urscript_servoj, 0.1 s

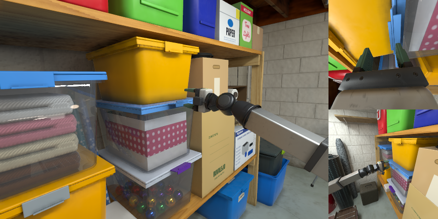R joints 8 111 153 170 32 -18 60, 921 -107 669, 99 2 10, 10 1 -100, 57. Camera 427 523 749, 71 -69 -16, -70 -71 -4
servoj([0.1382, 1.9342, 0.153, 0.170, 0.5601, -0.3072, 1.0530])
rq_move(100)

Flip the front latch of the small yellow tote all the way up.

servoj([0.1344, 1.9905, 0.157, 0.175, 0.4494, -0.3700, 1.1690])
